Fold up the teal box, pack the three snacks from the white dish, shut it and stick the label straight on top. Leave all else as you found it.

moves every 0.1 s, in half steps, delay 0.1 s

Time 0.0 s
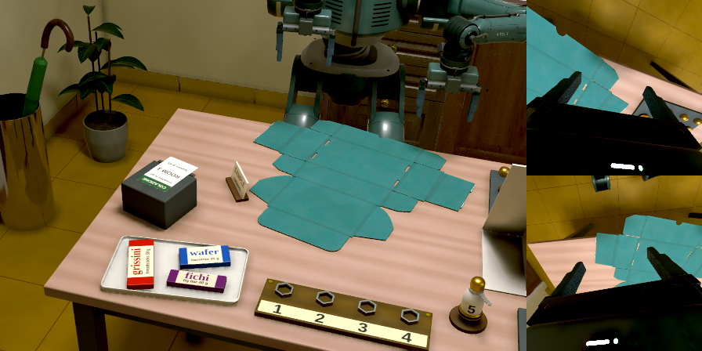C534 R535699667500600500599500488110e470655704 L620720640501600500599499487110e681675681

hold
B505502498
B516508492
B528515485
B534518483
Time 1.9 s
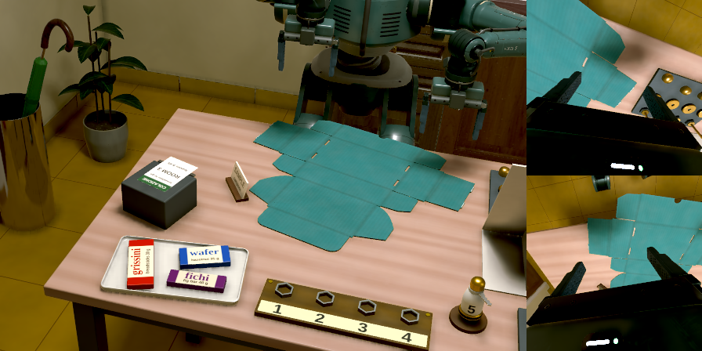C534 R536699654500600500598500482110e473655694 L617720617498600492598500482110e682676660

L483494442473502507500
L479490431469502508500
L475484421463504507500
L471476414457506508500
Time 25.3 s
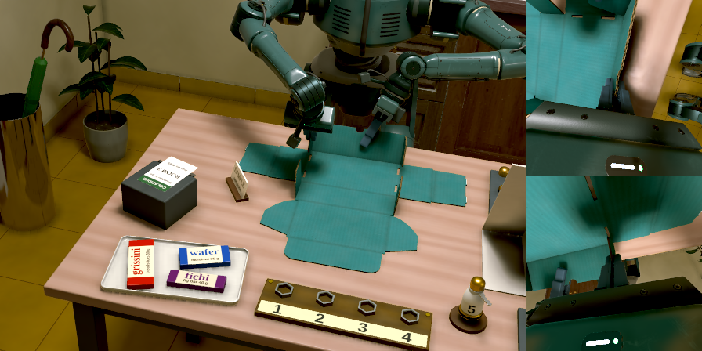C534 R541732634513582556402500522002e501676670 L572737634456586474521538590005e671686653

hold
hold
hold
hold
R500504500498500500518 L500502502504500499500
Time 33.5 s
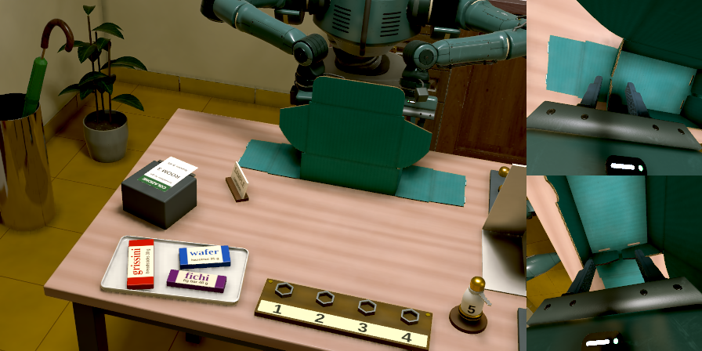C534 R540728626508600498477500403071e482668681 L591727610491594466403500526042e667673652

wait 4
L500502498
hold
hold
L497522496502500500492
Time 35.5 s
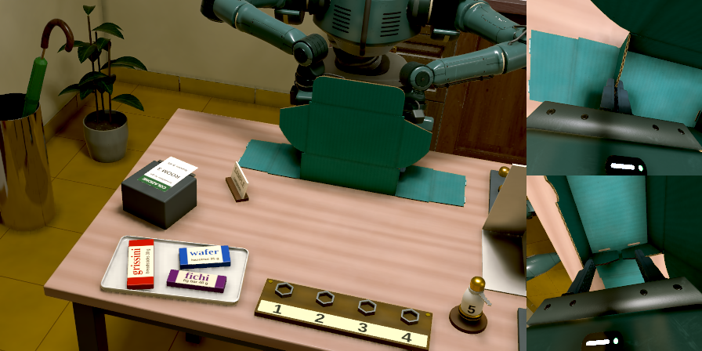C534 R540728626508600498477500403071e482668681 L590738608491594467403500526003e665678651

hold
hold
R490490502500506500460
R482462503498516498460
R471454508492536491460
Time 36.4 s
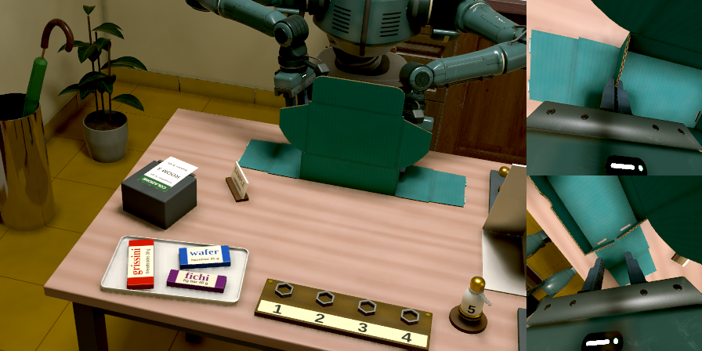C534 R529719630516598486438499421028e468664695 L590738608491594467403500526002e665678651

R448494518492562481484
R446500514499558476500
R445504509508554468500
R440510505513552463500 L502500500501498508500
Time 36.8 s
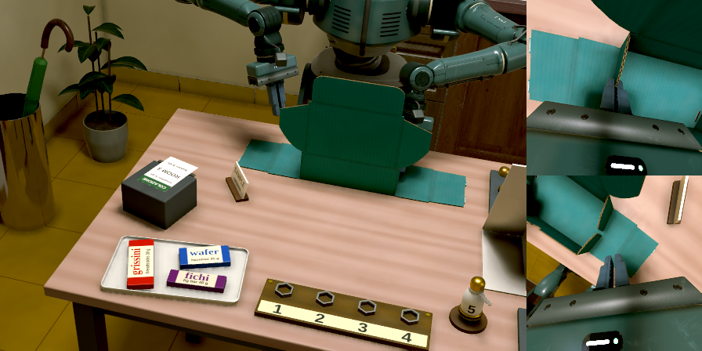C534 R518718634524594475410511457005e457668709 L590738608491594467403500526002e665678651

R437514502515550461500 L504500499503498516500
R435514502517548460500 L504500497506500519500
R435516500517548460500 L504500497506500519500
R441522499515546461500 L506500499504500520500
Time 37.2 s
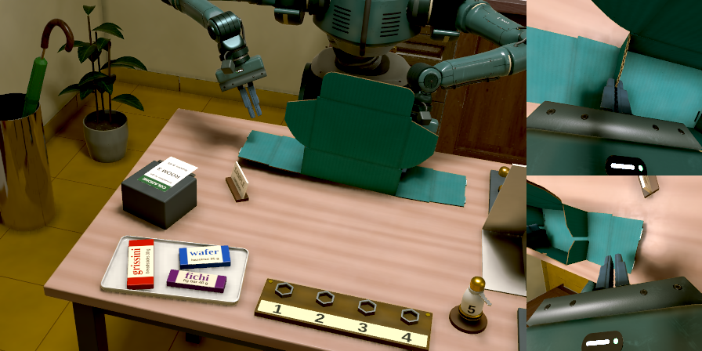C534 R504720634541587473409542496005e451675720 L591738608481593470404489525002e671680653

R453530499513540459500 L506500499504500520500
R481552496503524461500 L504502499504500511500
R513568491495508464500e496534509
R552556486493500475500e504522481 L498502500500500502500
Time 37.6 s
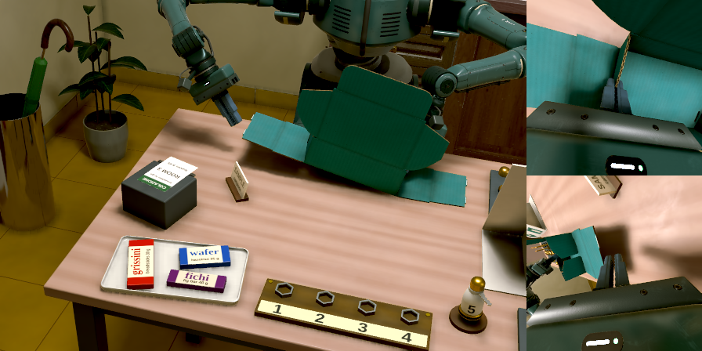C534 R498731634562571466431569519005e449682726 L592738608472592472406478525002e675682655

R581530478495500487507e510510466
R577490479496504499500 L498500500499502496500
R557462487496508509515 L496500501498502488500
R539458491491512516500 L494500501495500483500
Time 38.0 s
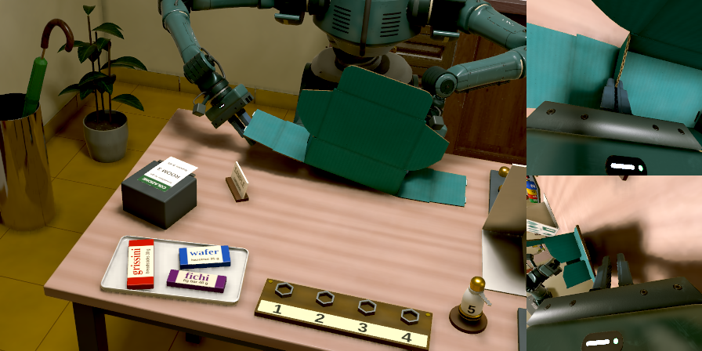C534 R513731629562568461433572518021e451681720 L592738608475592471405482526003e674682654

R531470492489514518517 L494502501494498479500
R537474489488514521500 L492504501496500476500e462480483
R544472487488514521519 L494506501496500478500e462480485
R554466486488514521500 L498506500497498486500
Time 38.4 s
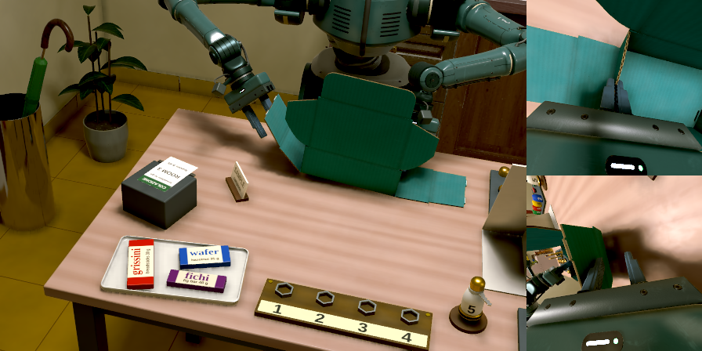C534 R520725628549572451426564520042e453674717 L590737608486594467404495526003e667678651

R560462483489512518508e529450452
R556476483494508513500 L500506500501500496500
R544498487500504508500
R535514489501500506500
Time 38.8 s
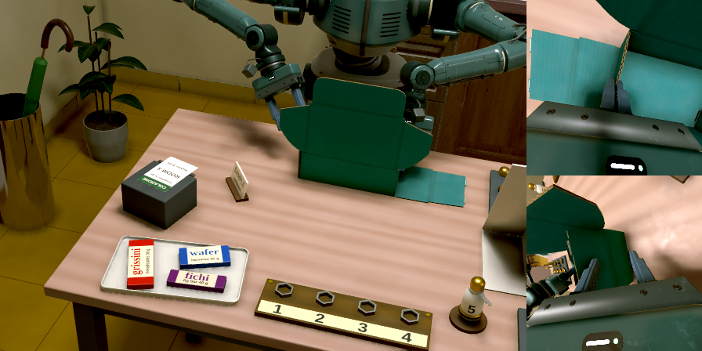C534 R532720625536574443420555522054e459666706 L590737608491594466403500526002e665677651

R533520492501500504496
R531528492503500506500
R527532491504500509495
R521532492505500515500
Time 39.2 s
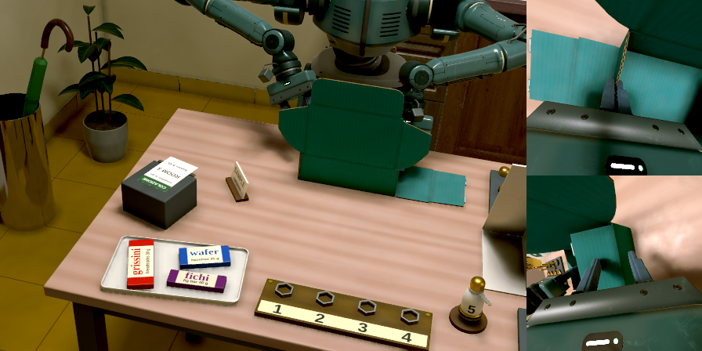C534 R539724623532576444417551522046e464666698 L590737608491594466403500526002e665677651

R513532493506500519500
R509526494507500525500
R505522495508500529500e547476460
R503520495510500531500
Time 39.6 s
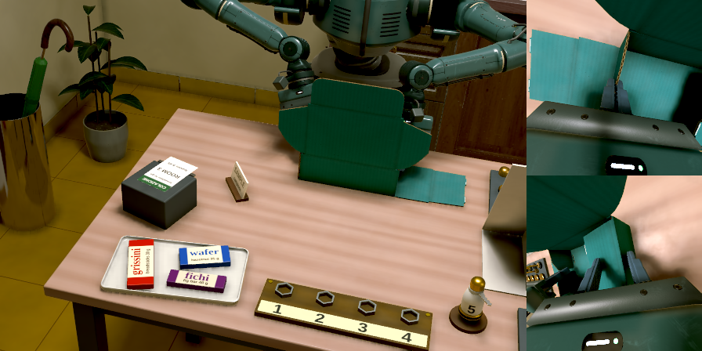C534 R541730621516584448409533525046e472663690 L590737608491594466403500526002e665677651

R503518495510500529500
R501512496505498517500
hold
R500506498500500500500
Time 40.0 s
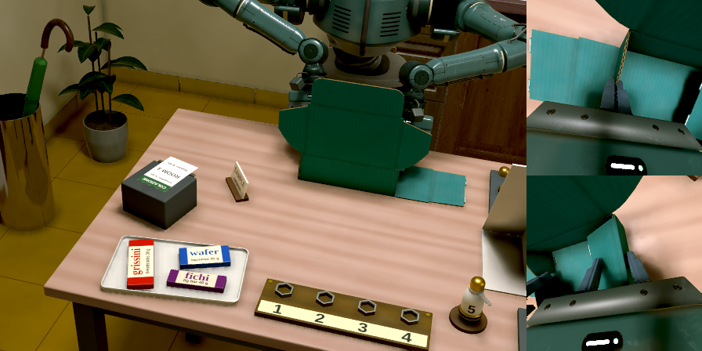C534 R542732621504587451405519525046e479660686 L590737608491594466403500526002e665677651

hold
hold
R499522494505500513500
R498540488509500527500
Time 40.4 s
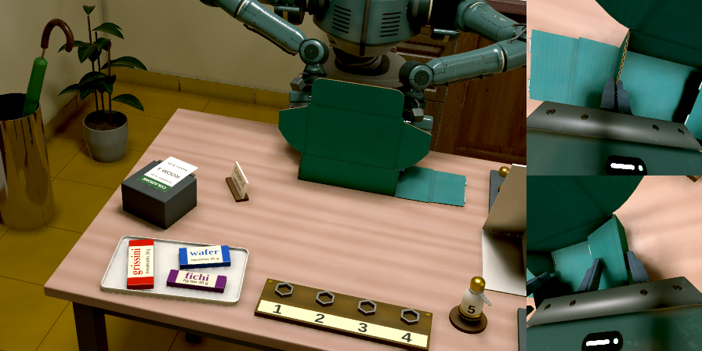C534 R542732621503587451405518525046e481660684 L590737608491594466403500526002e665677651

R497548486509500527500
R495546487505500517490
R493530493501500508460
R490510500500500500490
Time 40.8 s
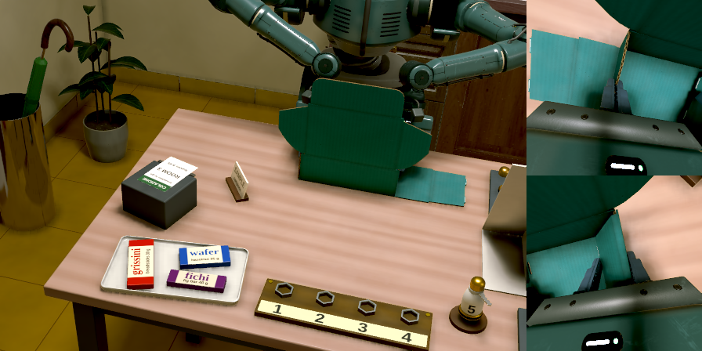C534 R540741618488589456403500526039e488662679 L590737608491594466403500526003e665677651

R492502501500500498490
R486500503500500500468
R486498503
R490498500
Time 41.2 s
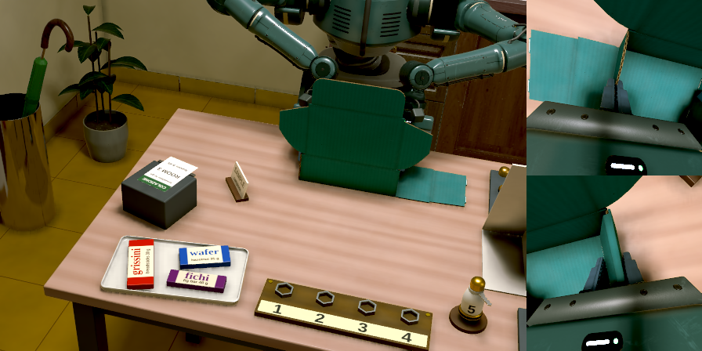C534 R539741619489589456403501525033e486662680 L590737608491594466403500526002e665677650

R494498499
hold
hold
hold
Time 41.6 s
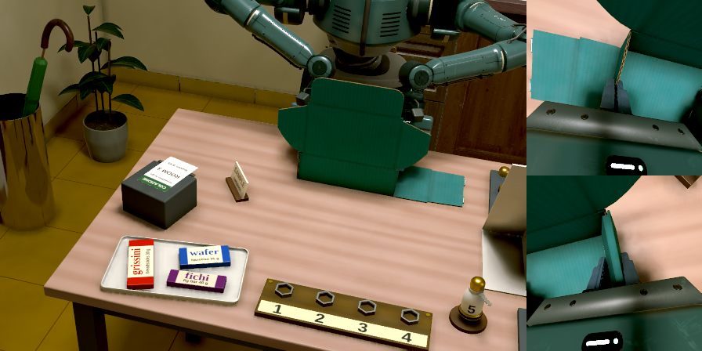C534 R538740619490589455403502526021e485662681 L590737608491594467403500526002e665677650

hold
L502506500
hold
R500500500500500500500 L500500500500500500500
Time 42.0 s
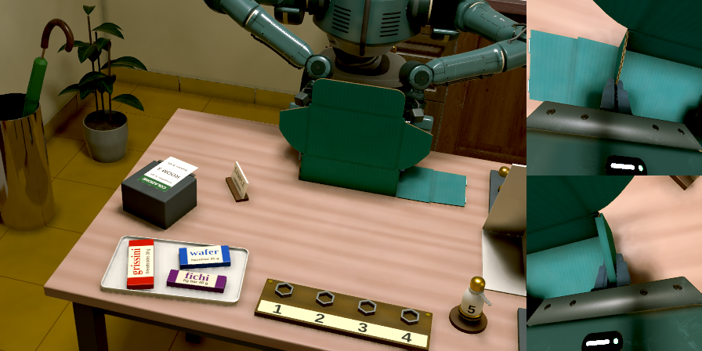C534 R537740619489589455403500525009e485662681 L590737608491594467403500526002e665677651

hold
hold
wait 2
R504502499
R504502499502502500500
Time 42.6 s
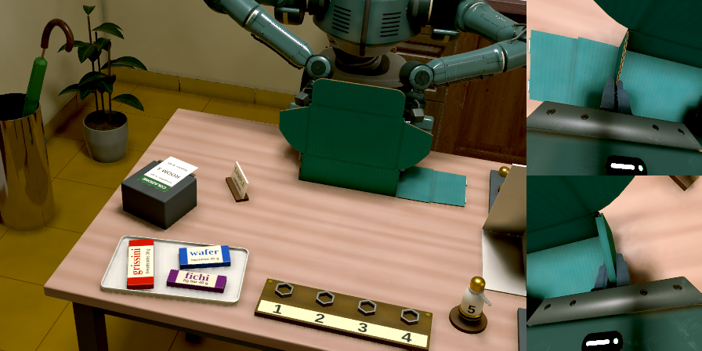C534 R537740619489589455403500525009e485662681 L590737608491594467403500526002e665677651

R502500500
R500498500
hold
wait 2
R500508500500502500508 L500502500500500500508
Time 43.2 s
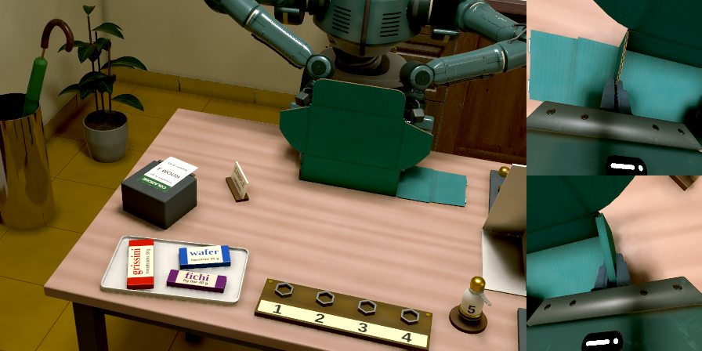C534 R537740619489589456403500525009e485662681 L590737608491594467404500526002e665677651

R500516500
R498524500502502500500
R498530500502502500508 L500502500500500500519
R498534500
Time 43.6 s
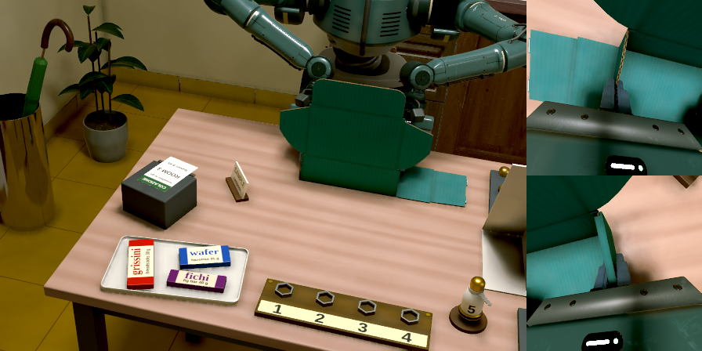C534 R537742619489589457403501526010e485663680 L590737608491594467404500526011e665677651

R498538498
hold
L499502496
R497534496
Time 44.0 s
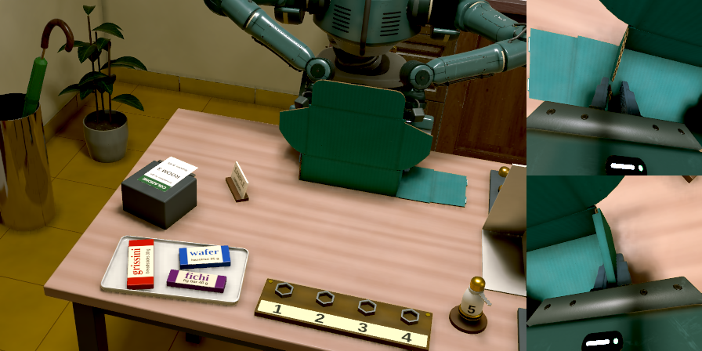C534 R538743620490591459403501526010e485664680 L590737608491594466404500526022e665677651

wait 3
L499502496
L499502494
hold
hold
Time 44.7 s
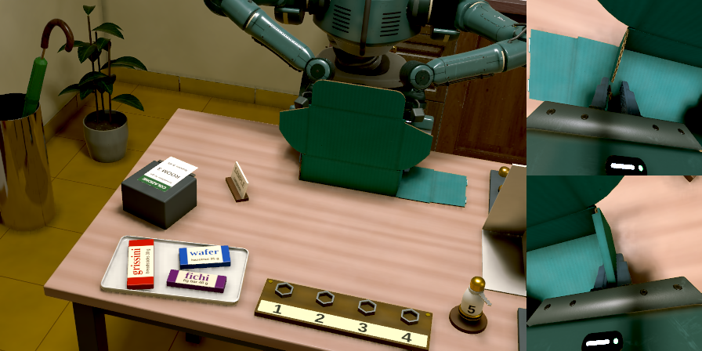C534 R538743620490591459403501526010e485664680 L590737608491594466404500526022e665677651

hold
R499520496493500503490 L502456502
R500508498 L507416505502498500500
R500504498 L513426502502498502500
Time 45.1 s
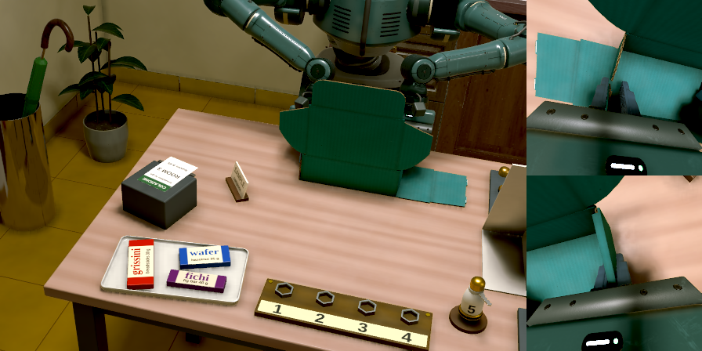C534 R538742620489590459403500526009e485663680 L591728609491594467403500526022e666673651

R498504498 L515458501503500504486
R483500507496498501500 L507478517506496511500
R461494522496494501500 L499488537507492517500
R434494539498490500500e438488550 L493492548508492521500
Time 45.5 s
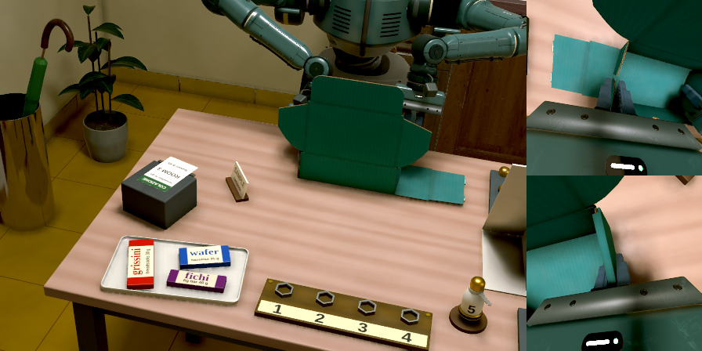C534 R534741622490589456403501524009e481663683 L593721613485594470403491522006e672672654

R422500549500490500500e427490565 L491492549508492521500
R431508544500492500500 L493494546510492520500
R451512532500492498500 L500496541510494522500
R473512517499494494500 L532502518513498526500
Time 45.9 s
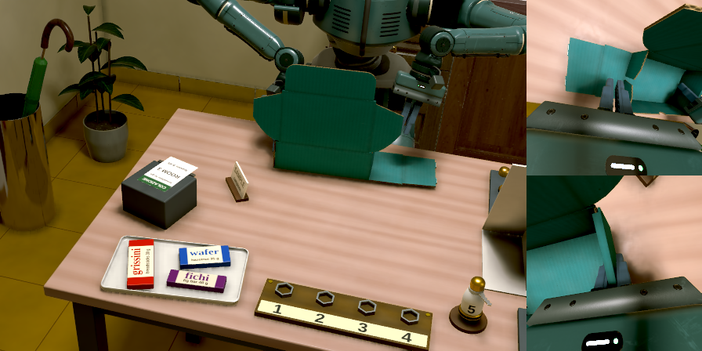C534 R519742631495589455401503516009e467662696 L592720624468592476406471516006e679674658

R487512507497498486500 L566508496513502528500
R494512501497500482500 L583510484516504530500e581526570
R496510501495500483500e475518527 L582512482516506530500
R496510501493500483500e478514525 L574514484514506530500
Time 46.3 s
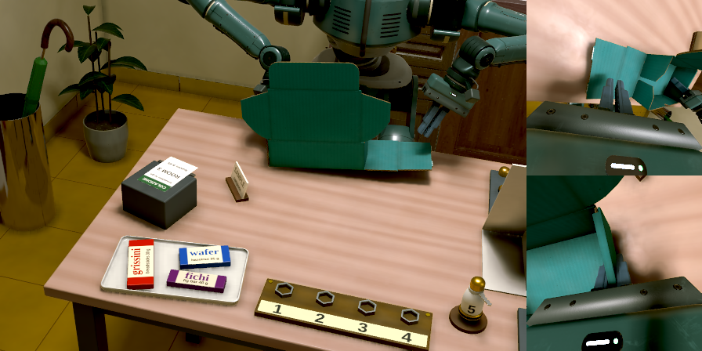C534 R518742632506589454402515516009e462665702 L608721621450586487414452514006e696680672

R496510501495500483500 L561526486512504532500
L525552493511502535500
R498510500498500498500 L488568500507500535500
R498510500 L444554507503500526500
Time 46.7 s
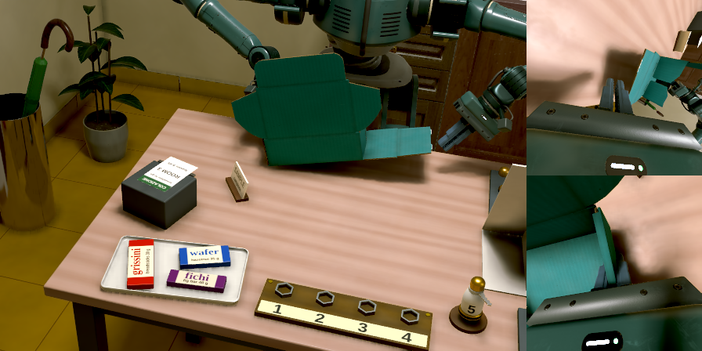C534 R518742632513587453404523516009e459667706 L614732619429571494429430511006e701687679

L417528512500500512507
R498510500499500506500 L421490513496498501500
R500510500501500514500 L443462509493492493519
R500510500500500520500 L460460506488488488500
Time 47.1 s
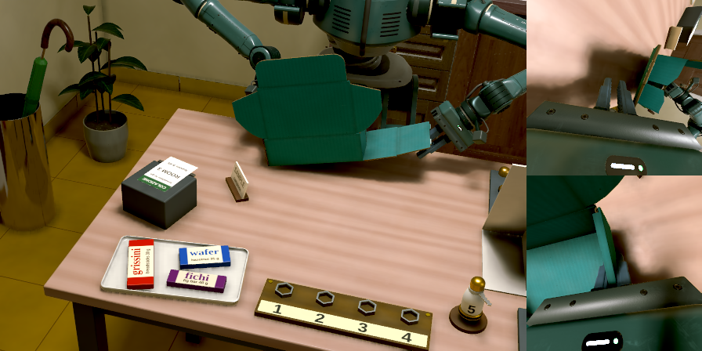C534 R518742632509588454403519516009e460666704 L598731622427568491432428511021e697688673

R500510500500500522500 L468472504483486485517
R500512500503500524500 L464476505481484485500
R500512500503500524500 L454474507481484485519
L444466507481486487500
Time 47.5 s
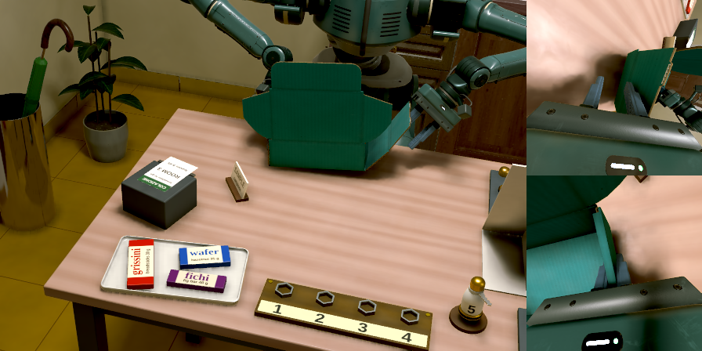C534 R519742632496590456401503515009e465663698 L588724623438573471422439512051e693682668

R498510500498502509500 L438462508482488489508
L444478507488492490500
L454496507497496493500
L462512505499500494500
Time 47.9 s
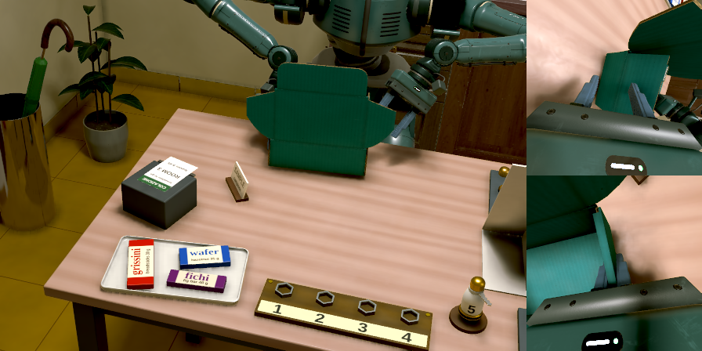C534 R518742632494590456401502516009e466663697 L577720625445575463417445512054e682678660

L464520505499500494496
L468528504501500494500
L472534503500502490496
L476534503499502484500
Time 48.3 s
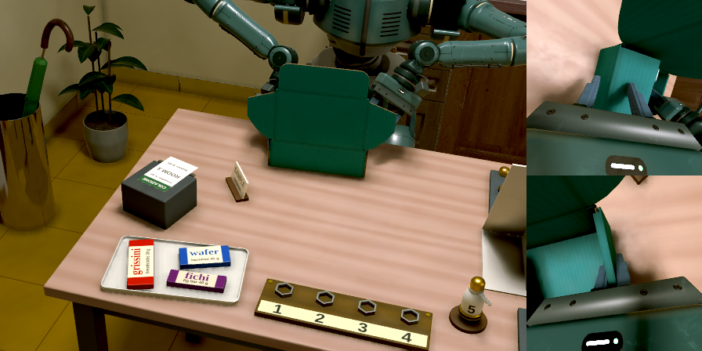C534 R518742632493590456401500517009e466663697 L572725626449577462415449513045e674679654

L482532501498500480500e455490478
L490528500497500474500e449480479
L496524499496500468500
L498520498496500466500
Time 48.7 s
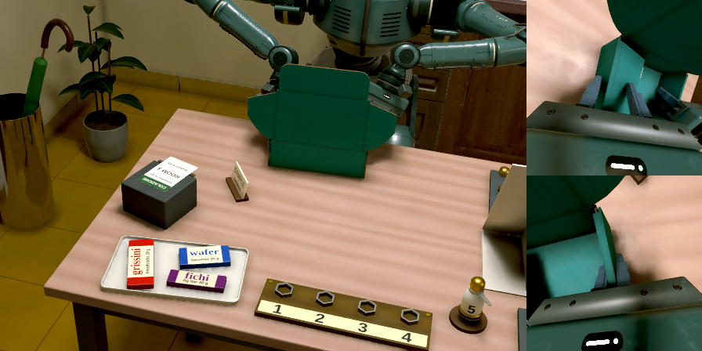C534 R518742632493590456401500517009e466663697 L569730626464584460407467514046e663676650

L498516498496500470500
L500510498499500482500
R498510500496498501500 L502508498500500492497
L502506498502500498509
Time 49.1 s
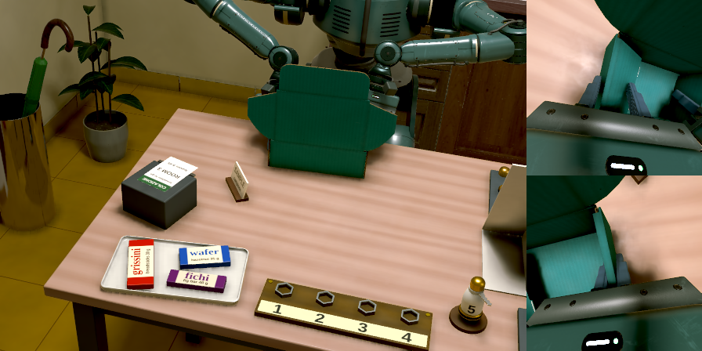C534 R518742632493590456401501517009e466663697 L569732626476588458403481515044e655673648

hold
hold
hold
L499520494497500484500
L498538490494500471500
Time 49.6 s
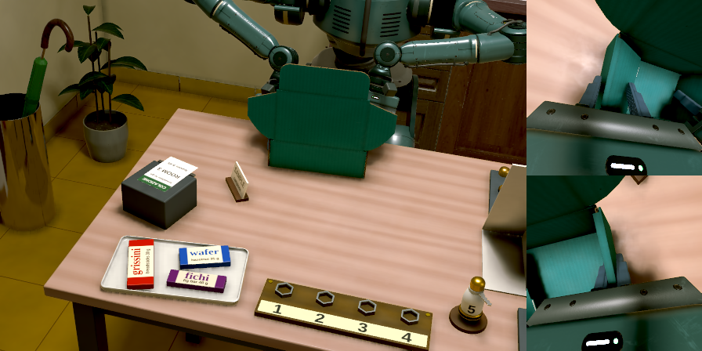C534 R518742632493590456401500517009e466663697 L569732625477588458403482515045e653673647

L497544486497500472500
L499540486499500482460
L504526491499500492460
L509508496500500498460
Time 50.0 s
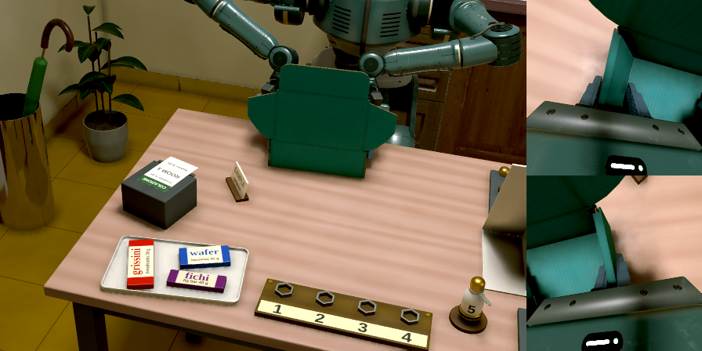C534 R518742632493590457401501517009e466663697 L569741623493589456401500515034e645675646

R500510498 L508500499500500500490
L512500498500500498490
L512500498499500496490
L511498496499498496490
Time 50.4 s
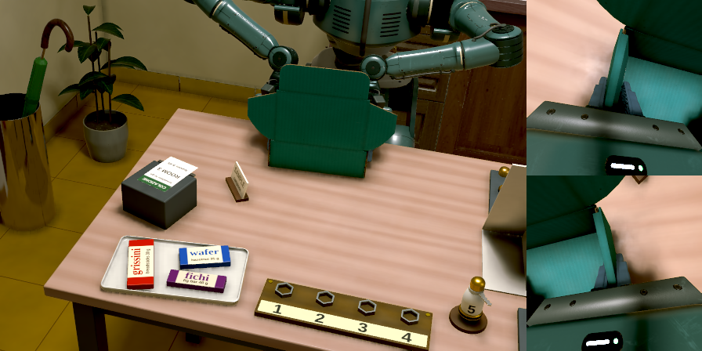C534 R519742632494590457401501516009e466663697 L570741623491589456401498516025e648675646

L509496496499498496490
L507496497499498496490
L506498497500500498492
L503500495500500498493
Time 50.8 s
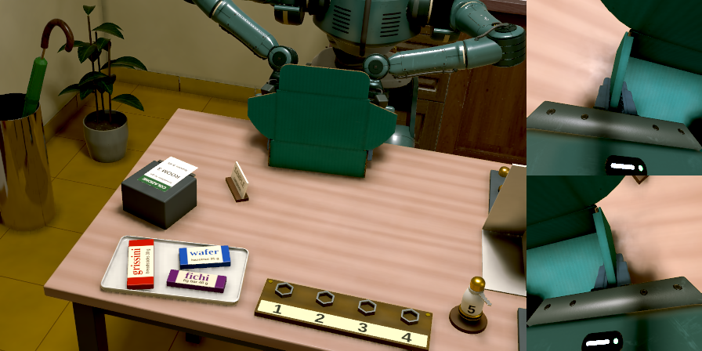C534 R519742632494590456401501516009e466663697 L572740622492589456401499516011e649675647

L500500498500498498495
L500498498500498498495
R500512498496500501508 L500500498500498500497
R500520498 L500508498
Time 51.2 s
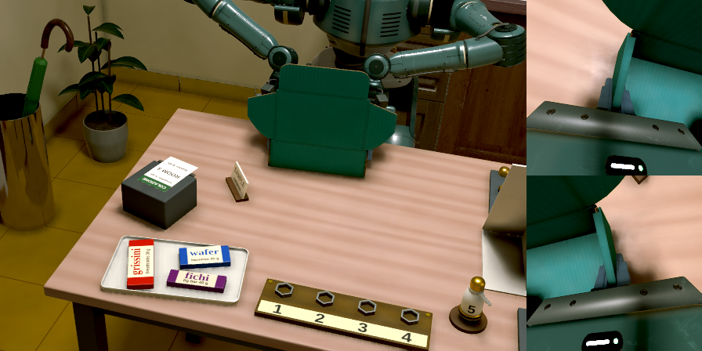C534 R518742632494590456401501516009e466663697 L572740622493589456401500516009e649675646

R500530498e504508491 L500518498
R500532498 L500522498
L500530500500498498508
L500536500
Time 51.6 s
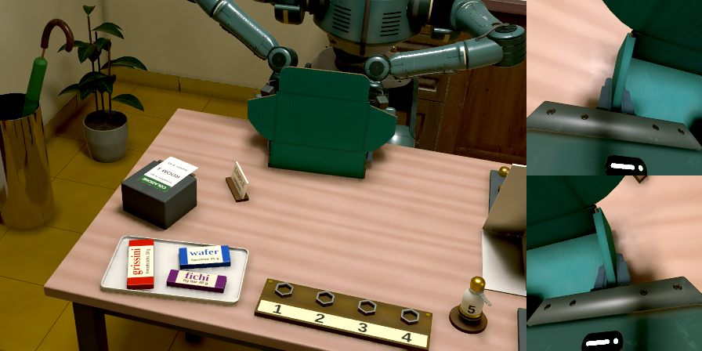C534 R519742632494591458401501516010e467662696 L572741622493590457401499515010e648676646

L500538500496500499508
L500538498
L500536498494500499500
hold
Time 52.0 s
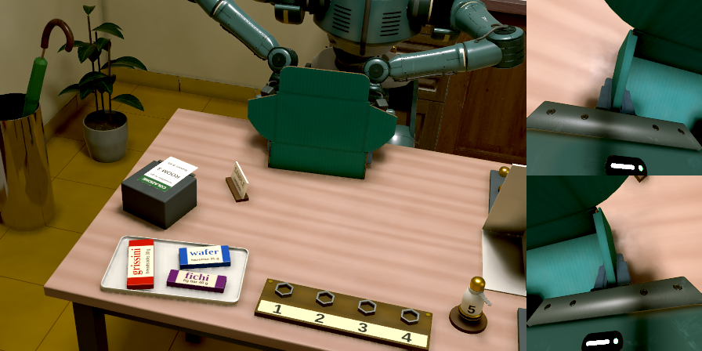C534 R519742632494591458401501516010e467662696 L572743622493591459401500515010e648676646

hold
R500520498492500501514 L499526496490500500490e496504499
R500514498 L499518496
R497506496 L499510496
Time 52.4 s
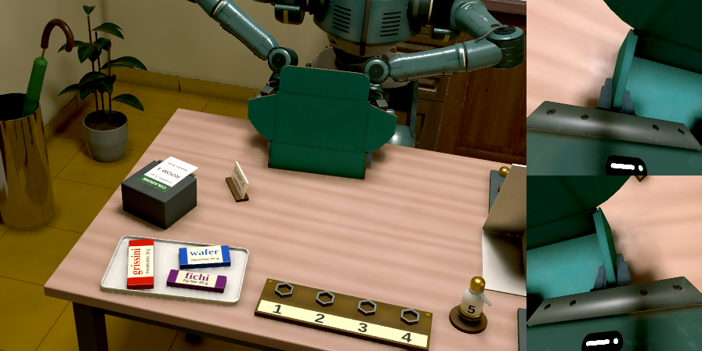C534 R519743632494591459401501516019e467662696 L572742623493591459401500515009e648675646

R497496496 L499504496
R501464504 L499504496
R502428512496500501500
R501410516 L499504496
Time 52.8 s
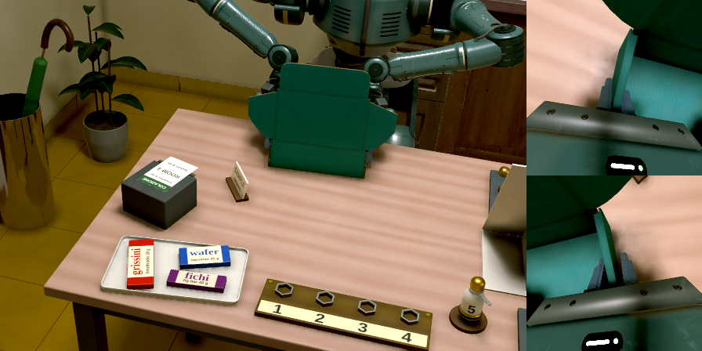C534 R519737633494590457401501516024e465659700 L572742623493590457401500516009e648675646

R497412519502502500527e492462534
R473422528509516492500e486468545
R448432534515532485500 L499500496
R435440535517540483500 L501474496
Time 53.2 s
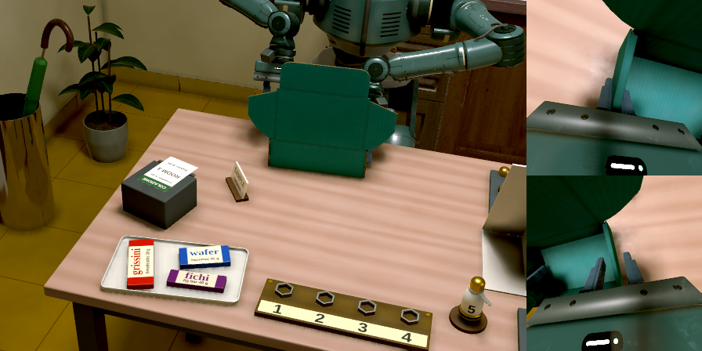C534 R515718638493592461403504525042e461653710 L572742622493590457401500516009e648675646

R435446533519538482533 L503444495498498500500
R428454530516530487500 L503426495
R422464527511516492500 L507424493
R413476525506496499500 L512436488e514466510
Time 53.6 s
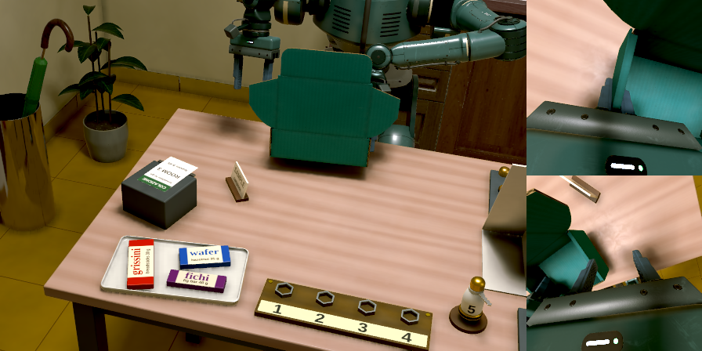C534 R499706646496596473413510548073e455656722 L573729621493589455401500515009e651668648

R404484522501478504500 L521450482500498500500e520472510
R400492519497470507500 L533466469500496500500e524484510
R397498517497468507500 L538480464500494500500
R399502517497468507500 L526492475
